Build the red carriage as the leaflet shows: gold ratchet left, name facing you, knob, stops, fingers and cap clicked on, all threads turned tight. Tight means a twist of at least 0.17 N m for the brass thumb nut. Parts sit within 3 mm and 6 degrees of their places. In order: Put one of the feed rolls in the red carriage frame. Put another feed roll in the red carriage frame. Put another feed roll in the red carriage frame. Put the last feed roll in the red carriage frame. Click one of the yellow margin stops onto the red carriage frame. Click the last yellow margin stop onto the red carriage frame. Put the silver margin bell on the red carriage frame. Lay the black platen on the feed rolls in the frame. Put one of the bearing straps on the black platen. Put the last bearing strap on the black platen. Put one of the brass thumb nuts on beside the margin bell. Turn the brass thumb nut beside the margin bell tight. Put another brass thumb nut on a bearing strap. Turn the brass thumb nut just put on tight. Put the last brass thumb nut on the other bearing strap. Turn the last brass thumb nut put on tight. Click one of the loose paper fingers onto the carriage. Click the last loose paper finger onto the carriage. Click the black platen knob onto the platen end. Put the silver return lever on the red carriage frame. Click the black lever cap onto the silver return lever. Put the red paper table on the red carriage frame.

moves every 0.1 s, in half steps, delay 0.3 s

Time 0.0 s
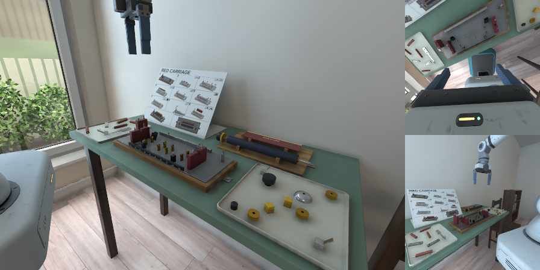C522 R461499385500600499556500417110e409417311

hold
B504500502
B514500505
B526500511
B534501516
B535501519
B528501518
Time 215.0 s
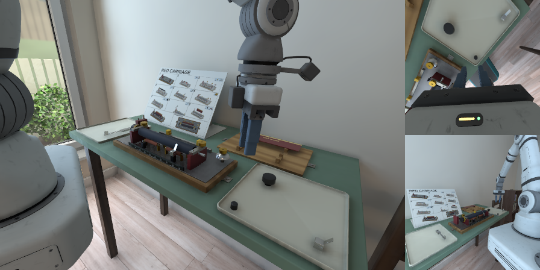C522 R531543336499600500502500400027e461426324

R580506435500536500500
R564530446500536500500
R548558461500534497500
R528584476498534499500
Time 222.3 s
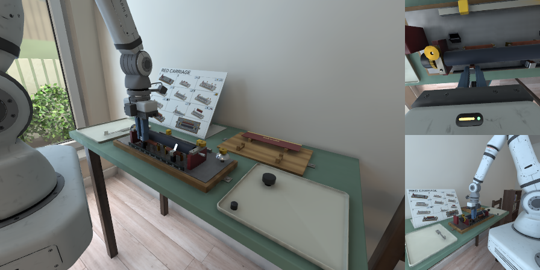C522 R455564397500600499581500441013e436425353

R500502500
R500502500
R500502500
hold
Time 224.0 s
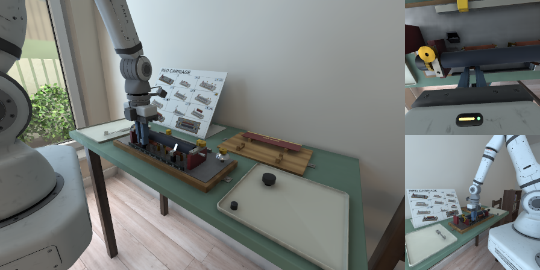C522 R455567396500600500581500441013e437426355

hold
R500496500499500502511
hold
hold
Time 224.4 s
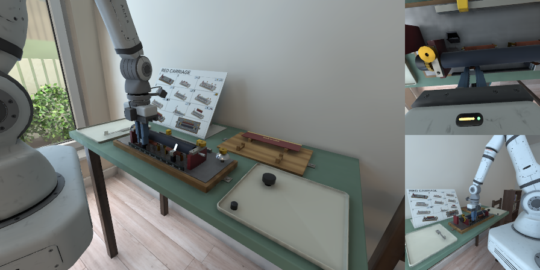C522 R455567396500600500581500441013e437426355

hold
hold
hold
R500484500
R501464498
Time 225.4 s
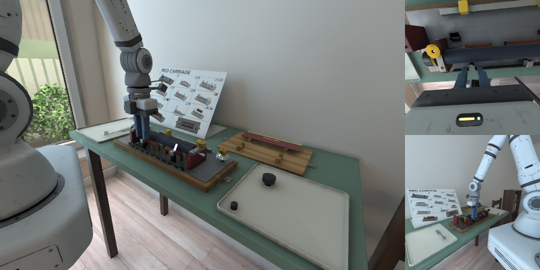C522 R456559396498600497583500444024e435423348

R603476455477454507505
R607484453475454506500
R608490455475454503504
R608494455476454502500
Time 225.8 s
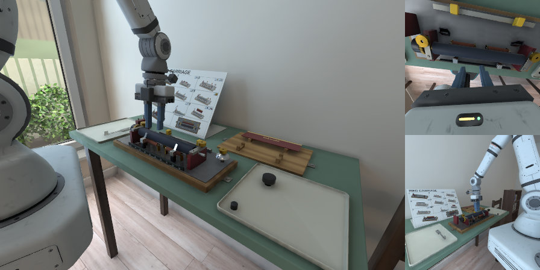C522 R474550388495598483596500473037e441423346

R608496455476454499504
R611498454475454496500
R613500455476454495500
R611502457478452493500
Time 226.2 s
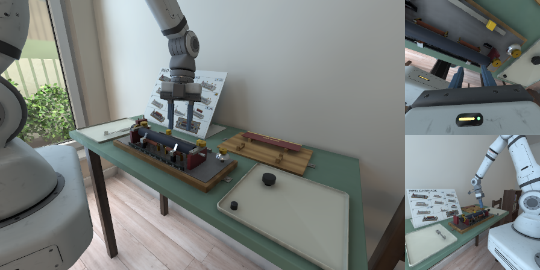C522 R493548379499595468600501500045e450427349

R613504458478452493500
R612510460477452490500
R613516461479454489503
R610522461481454485500
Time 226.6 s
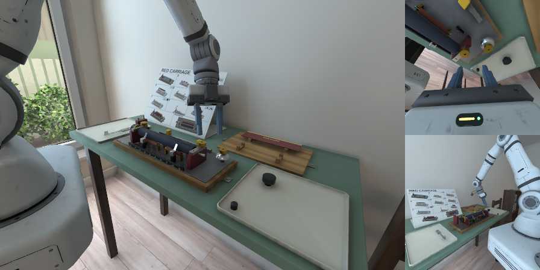C522 R515548370514589456595501532045e458431351

R608530465482452484500
R596548470482454484500
R577560479485456483503
R549560489490466487500
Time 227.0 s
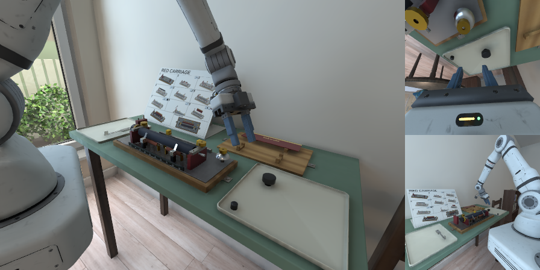C522 R537551362534580451580501559045e468436352

R524548495495474491500
R506528502496486495500
R500512503
hold
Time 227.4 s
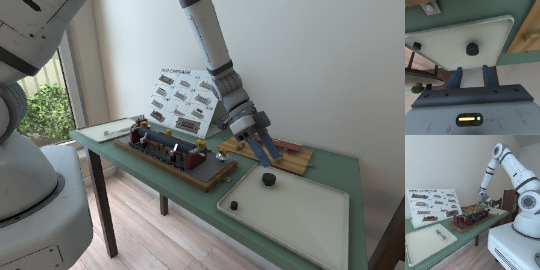C522 R551562358554572456562501578048e476442355

hold
R500518500
R500532500
R500540500
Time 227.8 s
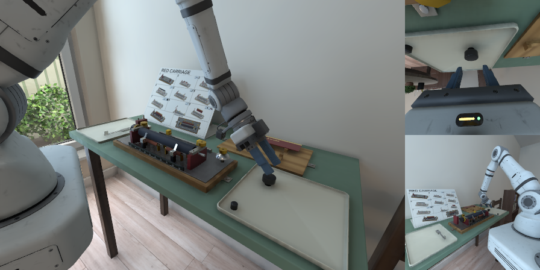C522 R551564358557571457559501581048e477443355

R500534500
R498530499
R500524500
R500516500
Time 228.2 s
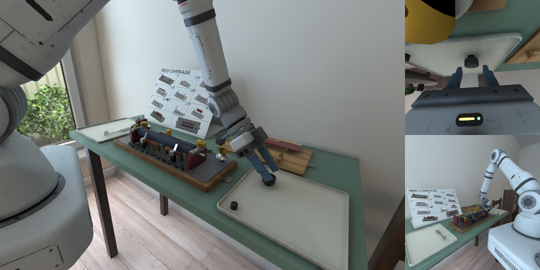C522 R551571358557571457559502581048e480448358

hold
hold
R500498500500500500460
R500498500500500500460
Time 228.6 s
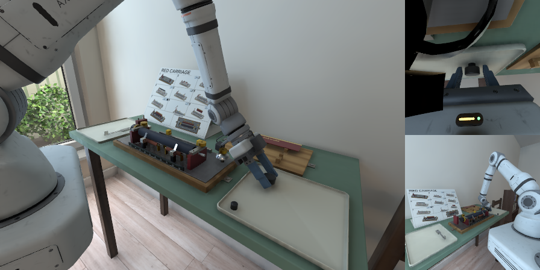C522 R551575358557571457559501581048e482450359

R500500500500500500460
R500500500500500500460
R500500500500500500464
hold
hold
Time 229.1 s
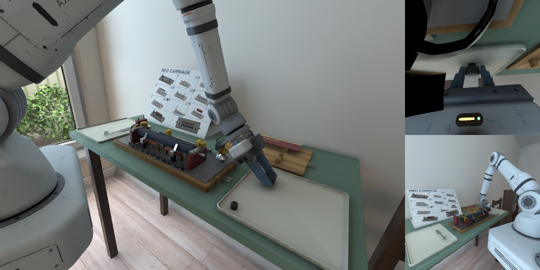C522 R551575358557571457559501581033e482450359

hold
R497484500505500504500
R494470501509500512500
R489462501516500522500
R483468502523500533500
R476474505528500536500
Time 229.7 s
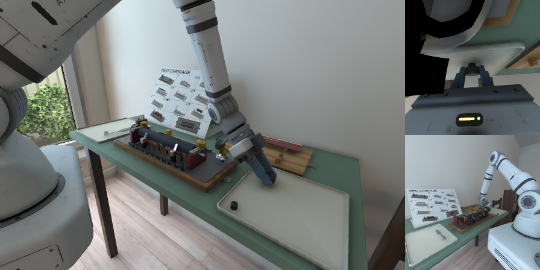C522 R550572358554573459559501581033e480447357

R471478505528500536500
R465484506526500535500
R461488505525500537500
R456492504526500538500
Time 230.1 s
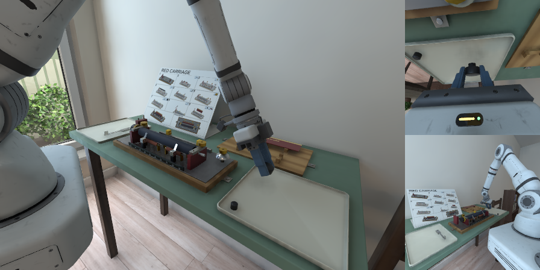C522 R546566359536589473559501581033e476439348

R450494507528500539500
R445496509531500542500
R441498508533500546500
R440500509535500550500
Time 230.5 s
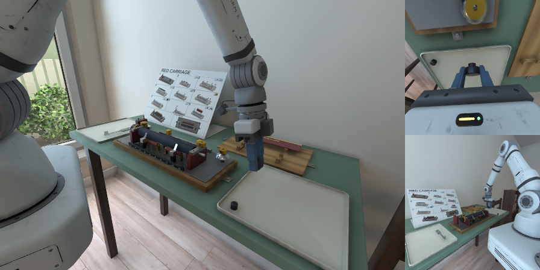C522 R538564360512599490559501581033e474436341

R437500510535500550500
R437500512535500550500
R439500511535500550500
R440504512535500550500
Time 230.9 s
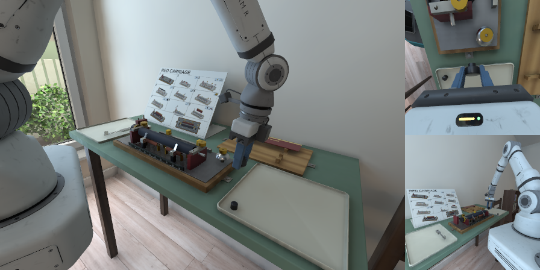C522 R526564362481597513559501581033e478437335

R445504513535500547500
R455504516528500536500
R467504517517500523500
R481504511507500510500
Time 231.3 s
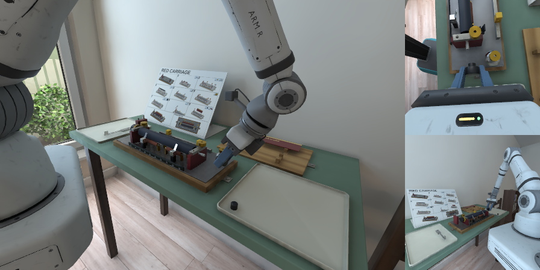C522 R514564364451580535559501581033e487443332

R492502504
hold
hold
R495498504
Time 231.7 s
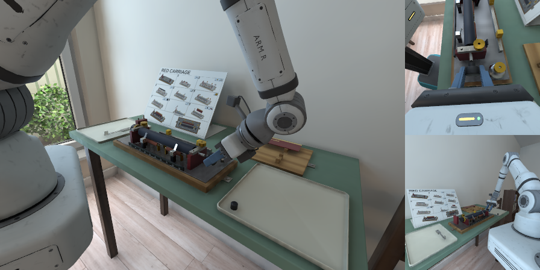C522 R510565367443571541559501581033e490447332

R491498505498500496500
R492498504
R496498502
R495500504
R491500505
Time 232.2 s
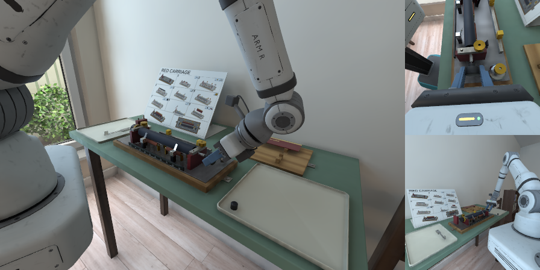C522 R509565368445573541559500581033e489445332

hold
R496500502
hold
hold
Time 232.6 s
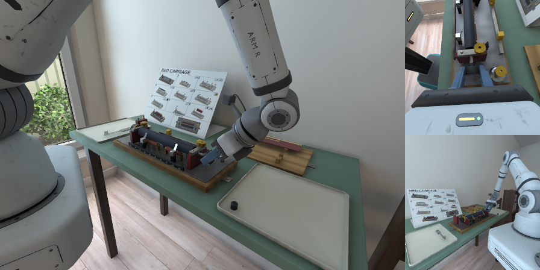C522 R508565368444572541559500581033e488445333

R494500505
R487502510
R482504514
R483506512
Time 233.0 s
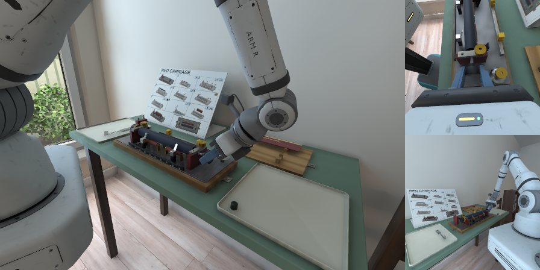C522 R507565368444573541559500581033e488445333

R483508512
R483508512500500503500
hold
hold
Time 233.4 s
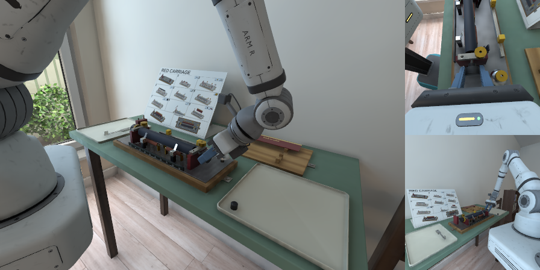C522 R506565369445573540559500581033e487444334

R495502504
R502498497
R505498496
hold
hold
